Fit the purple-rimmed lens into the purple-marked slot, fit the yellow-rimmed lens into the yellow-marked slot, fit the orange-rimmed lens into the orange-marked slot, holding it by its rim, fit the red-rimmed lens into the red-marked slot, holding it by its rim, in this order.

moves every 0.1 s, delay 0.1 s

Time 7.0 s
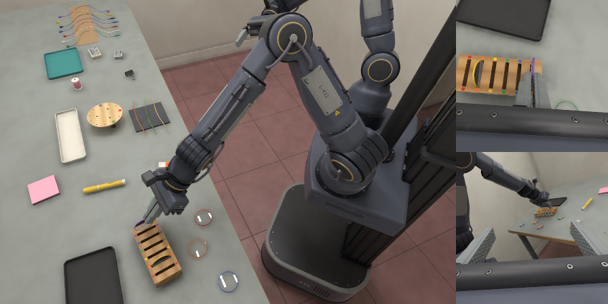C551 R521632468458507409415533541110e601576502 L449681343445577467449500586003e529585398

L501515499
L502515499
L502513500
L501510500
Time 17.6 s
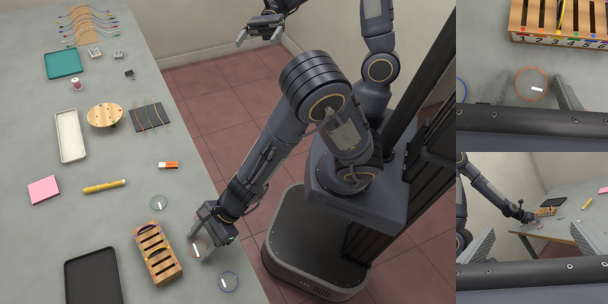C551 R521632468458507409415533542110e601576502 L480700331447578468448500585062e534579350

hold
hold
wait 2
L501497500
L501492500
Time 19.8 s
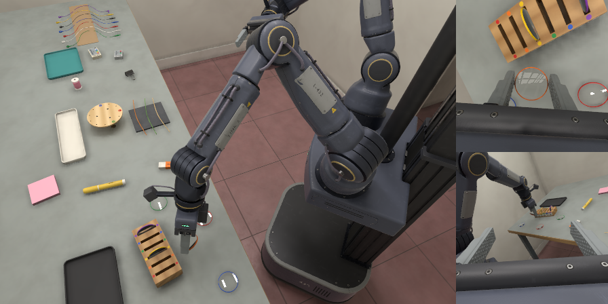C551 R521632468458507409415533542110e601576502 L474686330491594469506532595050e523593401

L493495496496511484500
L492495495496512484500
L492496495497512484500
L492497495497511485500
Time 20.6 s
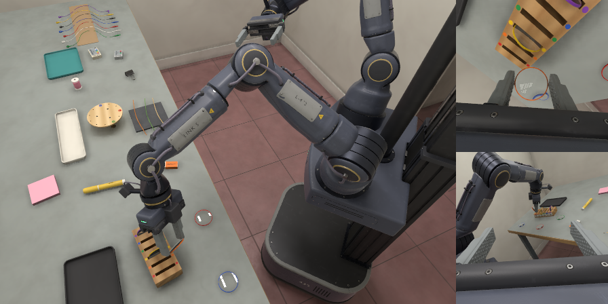C551 R521632468458507409415533542110e601576501 L467683326521587456550529582050e512607399

L492500495496512484500
L492501495497512485500
L492501495496511485500
L492502494496511485500
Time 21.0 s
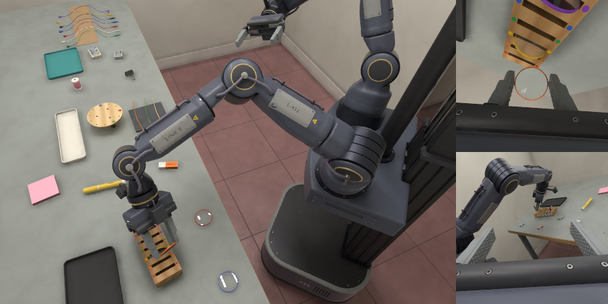C551 R521632468458507409415533542110e601576501 L463683324532579447568520570050e507615397

L493504495496511485500
L494506495496511485500
L496506497497510487500
L498505498498508490500
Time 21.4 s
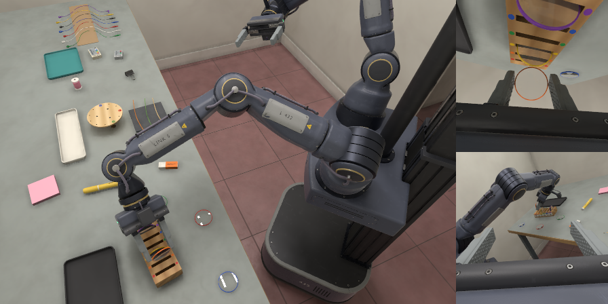C551 R521632468458507409415533542110e601576501 L460685322539567437581507558050e503624396

L500502499499504495500e498512503
hold
L501499500
hold
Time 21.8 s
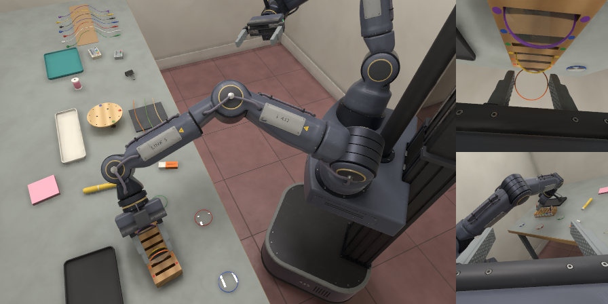C551 R521632468458507409415533542110e601576501 L459686321540562433586500552050e502629396

L501502500
L500507501501500501500
L500511501503500502500
L500510500508500505500
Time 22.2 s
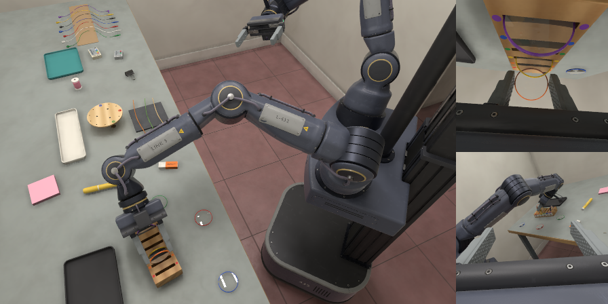C551 R521632468458507409415533542110e601576501 L459689322540564434586500552050e502629396

L501507499512500507500
L501503500514500509500
L501501501515500509500
L501500501516500510500
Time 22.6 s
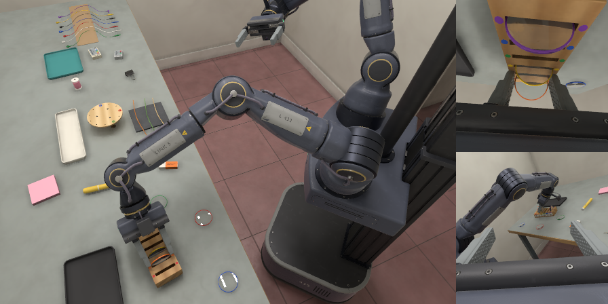C551 R521632468458507409415533541110e601576501 L459691322533577445586500552050e503623393

L500500501516500510500
L500500501516500510500
L500501501516500509500
L501501501516500509500
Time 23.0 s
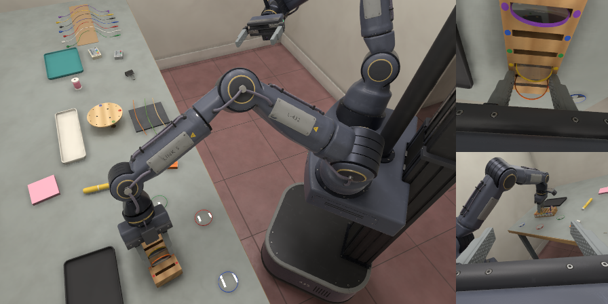C551 R521632468458507409415533541110e601576501 L458692322521591465586500552050e505612386

L501501501515500510500
L501500501516500510500
L501500501516500510500
L501500500516500510500
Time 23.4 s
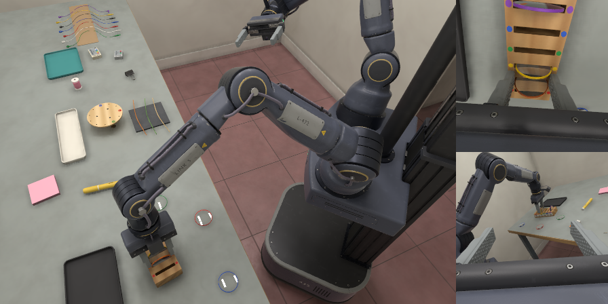C551 R521632468458507409415533541110e601576502 L458693322507599489586500552050e510601374

L500500500515500509500
L500499500513500508500
hold
L501500501496500498500
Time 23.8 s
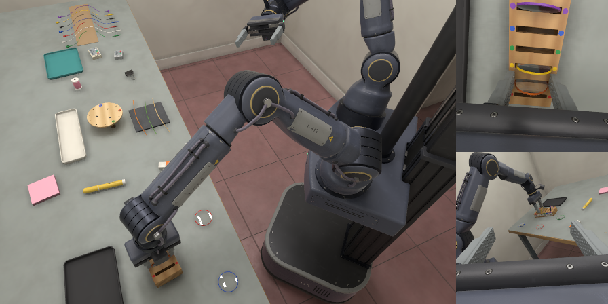C551 R521632468458507409415533541110e601576502 L458693322496600506586500552050e512597365

L501500501490500494500
L501500501492500495500
hold
hold
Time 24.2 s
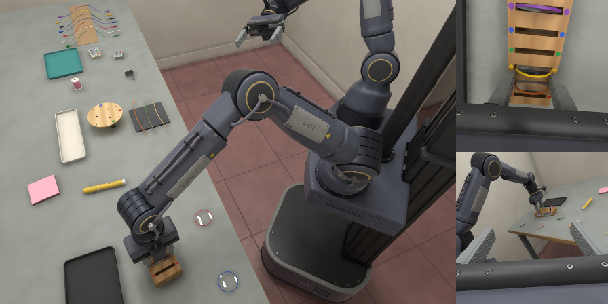C551 R521632468458507409415533541110e601576502 L458693323502600497586500552049e511599369

hold
hold
L501499500500500500513
hold
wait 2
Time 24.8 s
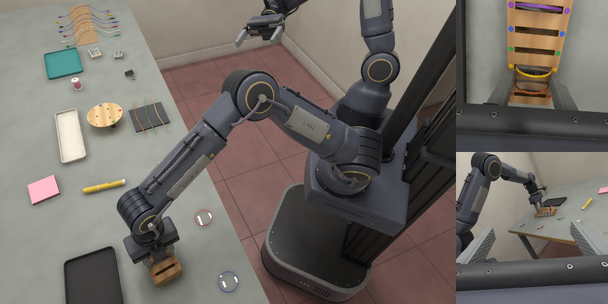C551 R521632468458507409415533542110e601576502 L458693323502600497586500552058e511599369

L501494501
L501484501501500501500
L504477505503498503500
L513481516507495506500
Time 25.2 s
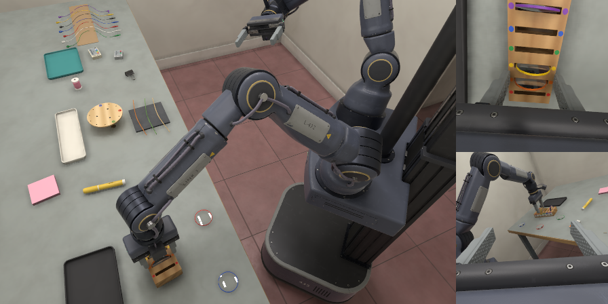C551 R521632468458507409415533542110e601576502 L458691323502600497586500552062e512598369

L520489526511493510500
L523494530513493511500
L524497532514492512500
L524500532514492511500
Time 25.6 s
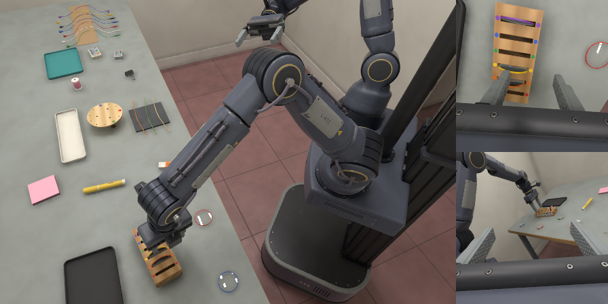C551 R521632468458507409415533541110e601576502 L465685331489599510581503559062e523586368

L524502531513493511500
L523503530513493511500e527483483
L523506530514492512500e524488480
L522510529514492511500
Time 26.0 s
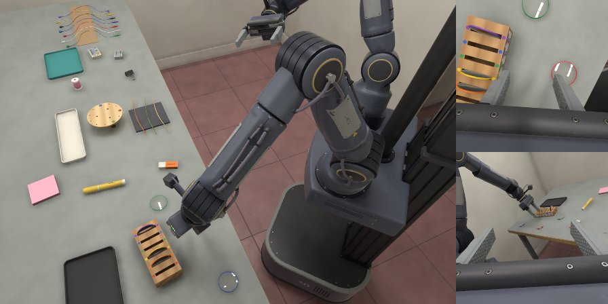C551 R521632468458507409415533541110e601576502 L474686344472592527573503568062e535576361

L519512524512494510500
L513514517510495508500
L508513509507496506500
hold
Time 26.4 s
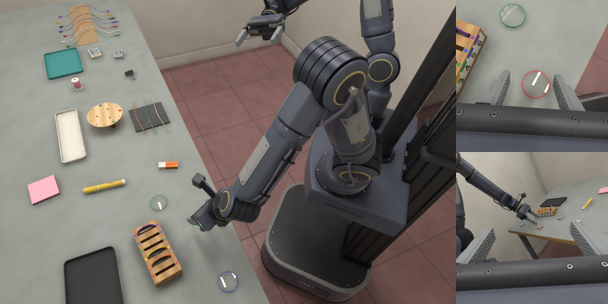C551 R521632468458507409415533541110e601577502 L482691355456581538566501575062e540575353

hold
hold
hold
L501508501
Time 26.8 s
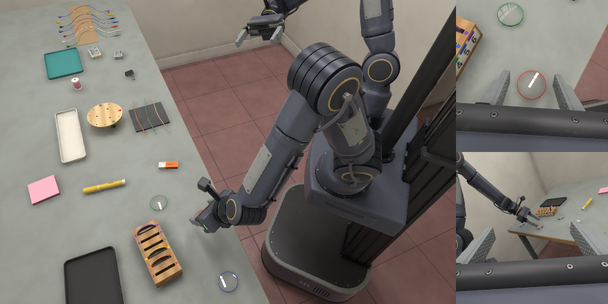C551 R521632468458507409415533541110e601577502 L482693355453579540565500576062e538576352

L502516501
L502517501
L501512500
L501506500
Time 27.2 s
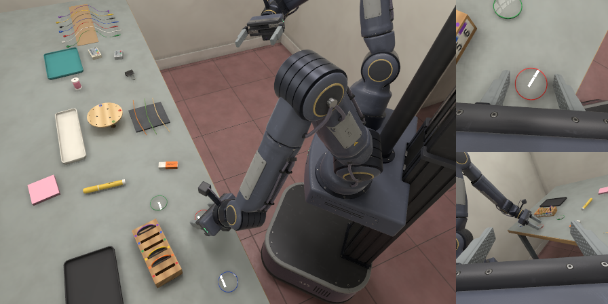C551 R521632468458507409415533542110e601577502 L483699356453579540565500576062e533580352

hold
hold
L501499500500500500485
hold
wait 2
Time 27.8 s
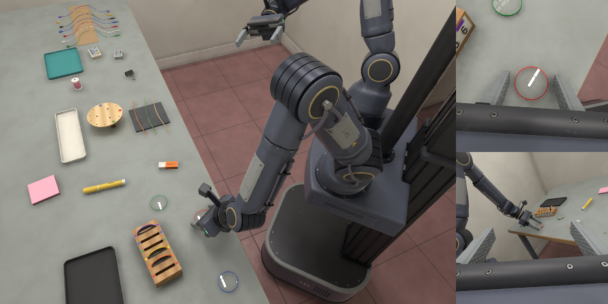C551 R521632468458507409415533542110e601577502 L483700356453579540565500576062e532581352

hold
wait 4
L501494500
L501489500499500499500
L501484500495501495500
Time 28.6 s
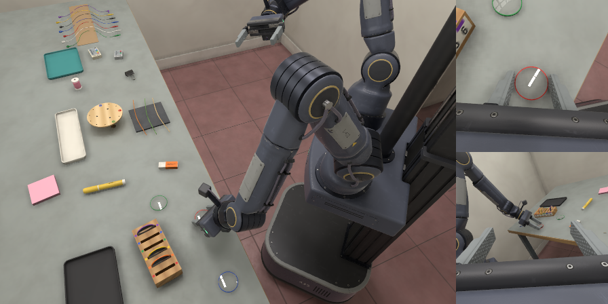C551 R521632468458507409415533541110e601577502 L483698356453579540565500576049e534579352

L499482499490502492500
L497480496487503490500
L496480492486503488500
L495482489486503488500
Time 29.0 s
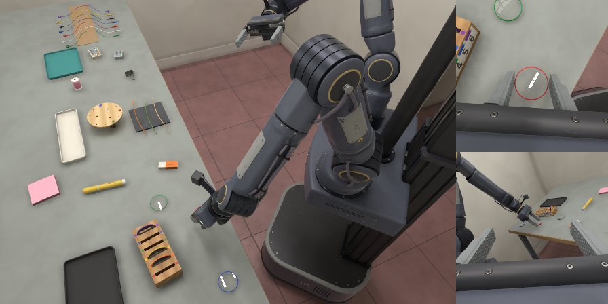C551 R521632468458507409415533541110e601577502 L482692355463587531567502574049e540574356

L493484486485503487500
L492486484485503487500
L492488483485503488500
L492489482485503488500
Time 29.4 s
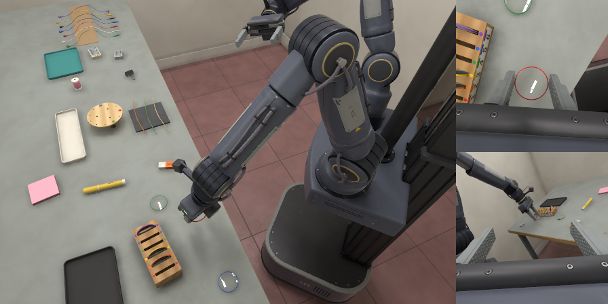C551 R521632468458507409415533542110e601577502 L479685350480597513571505570049e539573370

L492491482486502488500
L492493481486502488500
L491494480485503487500
L491496480485503488500
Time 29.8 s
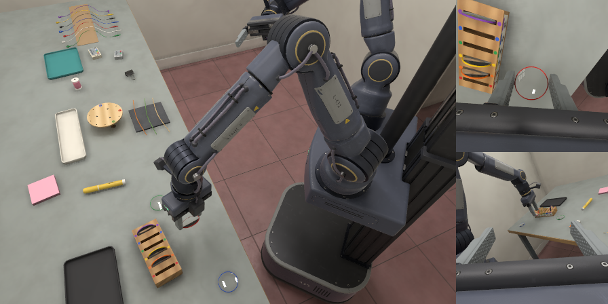C551 R521632468458507409415533542110e601576502 L475682342497600493574507566049e531580382

L491497479486503488500
L491498479486503488500
L490498479486503488500
L490500480486503488500
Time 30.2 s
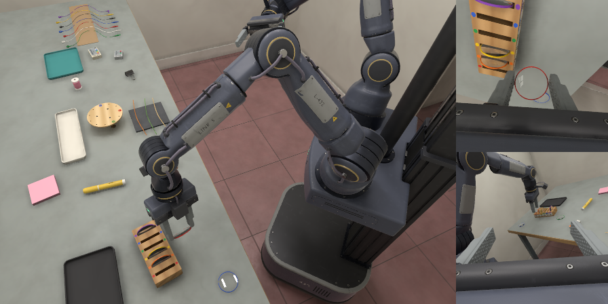C551 R521632468458507409415533542110e601576501 L470680333516594470579506561049e518594391

L491501479486503488500
L491502479485503488500
L491503479485503488500
L491505479486504488500
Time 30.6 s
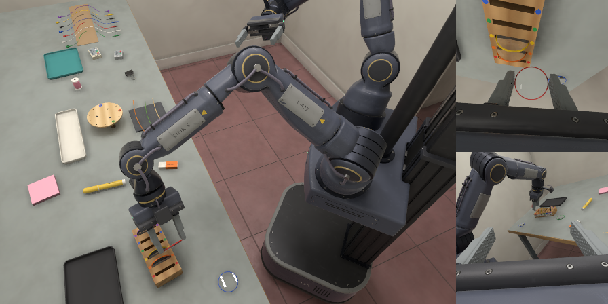C551 R521632468458507409415533542110e601576501 L466681325528584453582504557049e511604393

L492507481487503489500
L494510485487503490500
L497511490489503491500
L499508495
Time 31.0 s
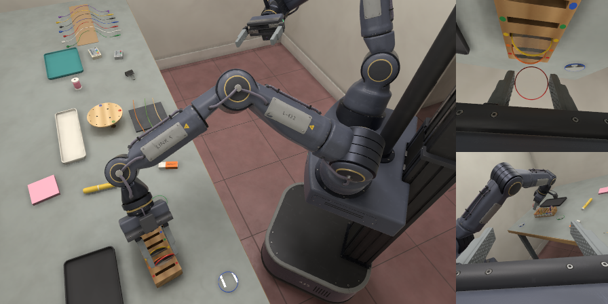C551 R521632468458507409415533542110e601576501 L462685317539565435585501552049e503623393

L500502498
L501499499499500500500
hold
L501499500500500500500
